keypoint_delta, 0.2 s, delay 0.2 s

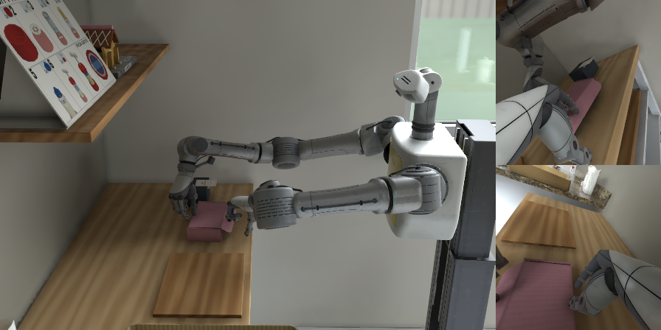R -204 882 1735, 23 97 0, -53 12 -84, 9, tips 16 33 134, 17 68 136, 7 47 80, -11 43 71. L -36 902 1697, -19 97 17, 72 25 -65, 48, tips 11 -6 134, 17 -93 136, 7 -47 80, -10 -44 71. Base. Camera 1784, 0 37 93, 100 1 0

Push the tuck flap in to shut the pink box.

R498499499497501503492501495t500498501i500500500m500500500r500500500 L497503500499499502505502496t500500500i499499500m500500500r500500500 B500500500
